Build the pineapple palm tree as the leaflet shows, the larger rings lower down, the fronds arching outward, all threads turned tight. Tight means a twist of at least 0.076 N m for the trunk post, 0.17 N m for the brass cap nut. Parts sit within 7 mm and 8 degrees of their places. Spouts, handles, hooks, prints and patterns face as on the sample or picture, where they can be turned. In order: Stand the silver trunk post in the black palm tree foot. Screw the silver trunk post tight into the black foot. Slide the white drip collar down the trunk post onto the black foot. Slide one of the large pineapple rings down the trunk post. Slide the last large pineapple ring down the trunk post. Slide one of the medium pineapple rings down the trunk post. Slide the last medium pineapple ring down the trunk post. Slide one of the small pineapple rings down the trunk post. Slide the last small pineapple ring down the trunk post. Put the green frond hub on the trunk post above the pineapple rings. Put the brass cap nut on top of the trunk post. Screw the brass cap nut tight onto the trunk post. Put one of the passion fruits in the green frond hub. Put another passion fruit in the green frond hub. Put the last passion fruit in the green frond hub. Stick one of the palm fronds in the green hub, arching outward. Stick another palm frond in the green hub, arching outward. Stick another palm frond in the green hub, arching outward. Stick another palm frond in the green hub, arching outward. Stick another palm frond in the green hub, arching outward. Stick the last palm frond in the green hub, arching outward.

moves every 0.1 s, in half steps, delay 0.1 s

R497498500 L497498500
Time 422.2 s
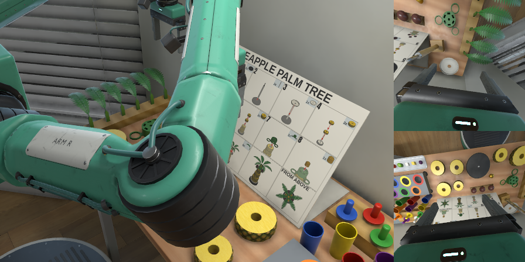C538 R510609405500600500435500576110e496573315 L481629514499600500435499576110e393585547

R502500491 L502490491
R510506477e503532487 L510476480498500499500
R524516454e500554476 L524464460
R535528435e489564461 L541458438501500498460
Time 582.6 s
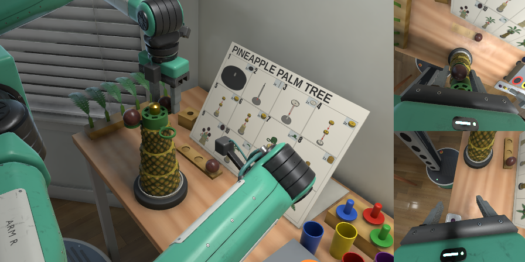C538 R509647364456585529556500583083e466606282 L483628430499600501577501437052e425573504

R497498524498498496500 L496468499
R499498547495496493500 L493454502
R497500570494496492500 L488446508
R499502587492494488497 L470452519e481474518
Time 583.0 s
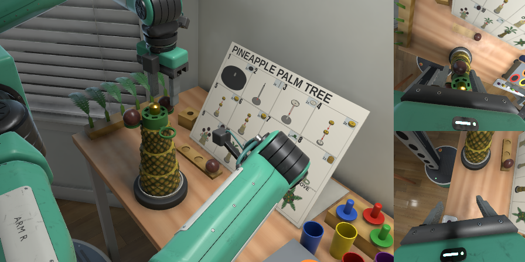C538 R509648371458587527554500584083e470606285 L483621430499600501577501437052e425571503

R500506591490492484500 L444468531e469474542
R500510594490490481497 L422484543
R500512594489490479500 L410494551
R502516592489488479497 L404502554e450500576
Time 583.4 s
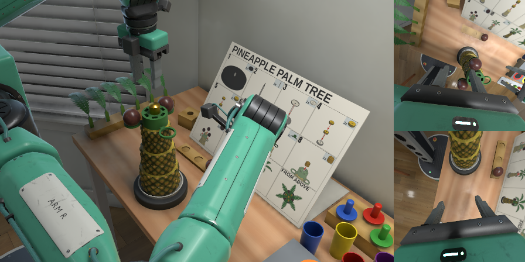C538 R510650391468593518549500587077e485604295 L470616438500600501577501437052e418566512

R503520591490488478500 L404510554e444500573
R502526589490490478497e567488585 L404516552e444506570
R502530589490490478500e563486589 L404518552e442512569
R503534588493490478497 L406522553e439514566
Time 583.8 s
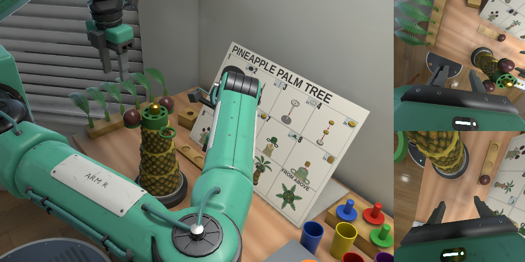C538 R510656411482598508541501591071e501602313 L450618449500600500577500437052e405566529

R503542582493490481500 L407528551e436518564
R502546574493492483497 L408530550e434522560
R501548565495494485500 L412532548e433524555
R499542550498494487497 L428530540e441522546
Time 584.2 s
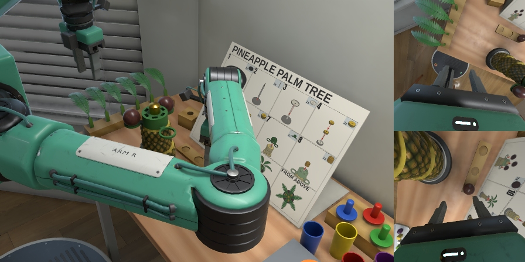C538 R511665429495600501535501594065e512602333 L431624461500600500577500437052e391569543

R501532533 L448522529
R500518518500498497497 L468512515
R498508506 L485504505
R500500500501500498497
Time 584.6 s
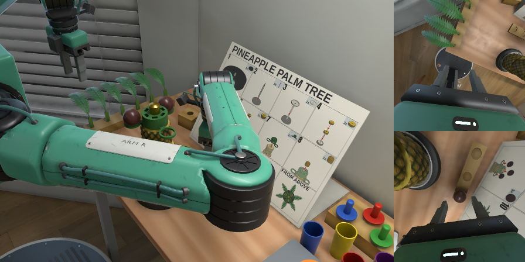C538 R511672435499600500532500595059e516604342 L421628466499600500577501437052e381573550

R498498499
R497496500500500500497
R497504500
R499516502
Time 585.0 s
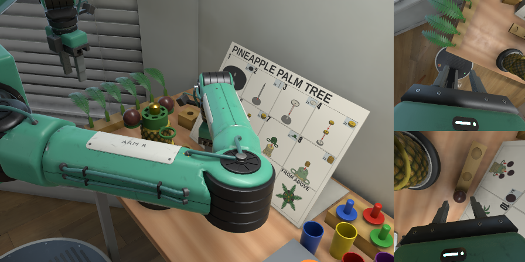C538 R511672435499600500532500595053e516604343 L421628466499600500577501437052e381573550

R497526500
R497534500
R497534500
R497528500501500498497 L497500500
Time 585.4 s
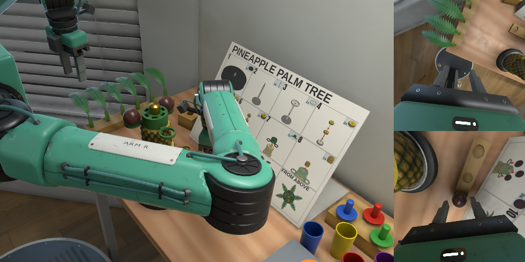C538 R511679435499600500532500595053e516606343 L421628466499600500577501437052e381573550

R497516500501500498497
R497504500
R497498500
R497498500500500500497
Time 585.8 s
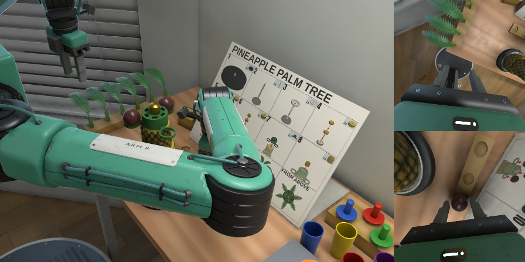C538 R511682435500600501532499595050e516608343 L421628466499600500577501437052e381573550

R497498500500500500496
R497498500498500499497
hold
R497496500500500500497
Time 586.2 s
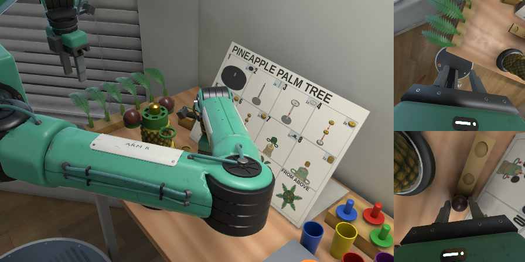C538 R511682435500600500532500595044e516608344 L421628466499600500577501437052e381573550

hold
R498498499500500500497
hold
R497498500500500500497
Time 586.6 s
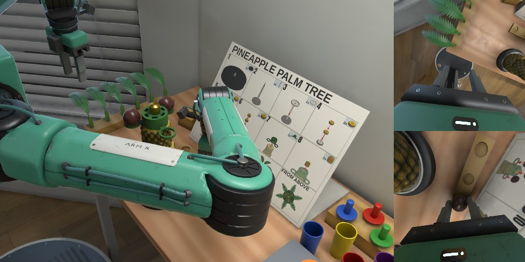C538 R511682435500600500532500595039e516608344 L421628466499600500577501437052e381573550

hold
R497494500
R497480500
R497460500
R492436493500504500500e499474492
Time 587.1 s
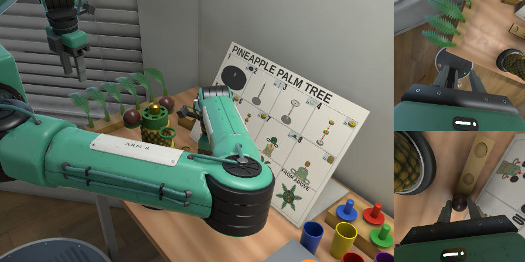C538 R511680435500600500532500595037e516607343 L421628467499600500577501437052e381573550

R486416488500508500500e496466486 Le500502500
R482404484500510500500e493464483
R477402480500512500500
R474402478500514500500
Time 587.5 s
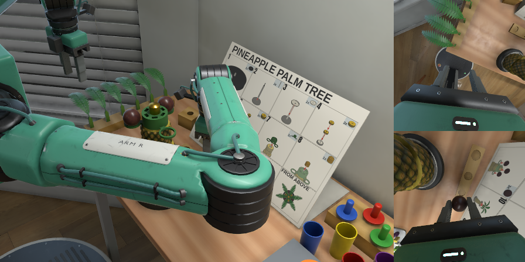C538 R509664433500600501537500593037e515601340 L421629466499600500577501437052e381573550

R471404475500516500500
R468408472499516502500
R465410470497516500500
R461414466498516499500e490472478
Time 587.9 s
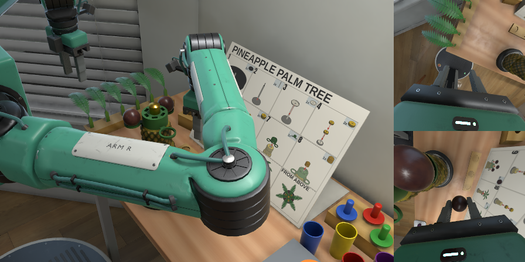C538 R504643427500600501547499588037e512595334 L421628466499600500577501437052e381573550

R455416460500516500500e487472475
R450422454499514502500e485478471
R447434451499514502500e484484470
R447458451500512500500e481490467
